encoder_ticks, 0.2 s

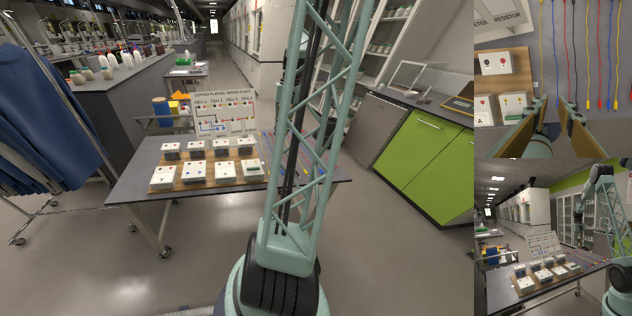R joints 66 23 106 -1 57 -7, 287 -599 215, -5 9 -99, -86 -52 0, 26. Torso joints 25. Base. Camera 31 142 645, 46 -62 -63, -80 -60 0
2803,2310,3256,2038,2694,1969,26,25,0,0,2048

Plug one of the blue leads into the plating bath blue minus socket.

2800,2377,3201,2011,2823,1958,26,25,0,0,2048
